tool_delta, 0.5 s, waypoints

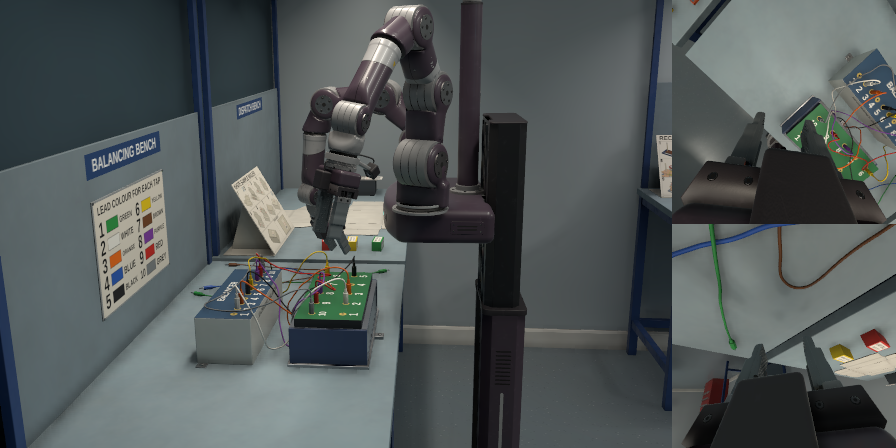R -2 616 2176, 36 85 39, -72 -2 69, 50. L -24 357 1391, -23 97 -11, -49 -1 87, 50. Base. Camera 696, 0 24 97, 100 2 0

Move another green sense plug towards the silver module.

R442385551539483551500 L499500500500500500500 B500500500
